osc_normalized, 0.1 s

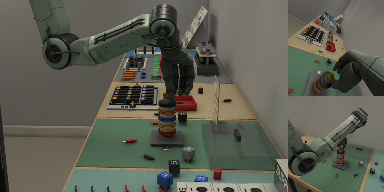R 516 -105 158, 0 0 -100, 51 86 0, 29, tips 14 34 147, 27 83 150, 5 83 150, -17 84 146. Camera 320 -1326 515, 8 95 -29, 100 -9 0

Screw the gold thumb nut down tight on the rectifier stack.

[-0.023, -0.019, -0.001, 0.000, 0.000, 0.001, 0.37, 0.005, -0.010, 0.002, 0.000, 0.000, 0.000, 0.000, 0.000, 0.000, 0.000, 0.000, 0.000]
